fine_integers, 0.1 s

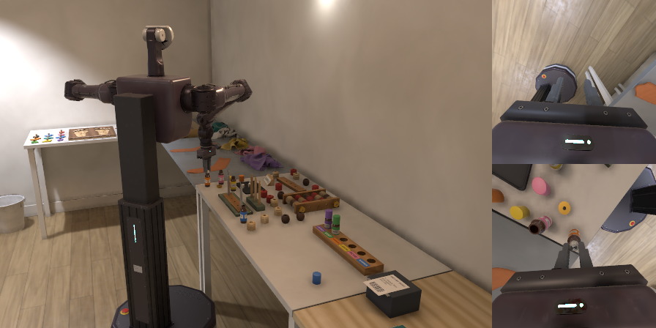R 425 -23 97, 0 -1 -100, -99 15 0, 17. L 334 388 191, 0 0 -100, 94 -35 0, 40. Base. Camera -1463 -1119 809, 87 40 -30, 42 -91 0
42496,-2344,9749,20405,-23789,73,1721,33387,38752,19059,-25769,-17965,-13,3969,0,0,0

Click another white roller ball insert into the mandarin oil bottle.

42237,-2367,8878,20444,-23787,23,0,33345,38935,19000,-25767,-17979,-4,3969,-4,12,6
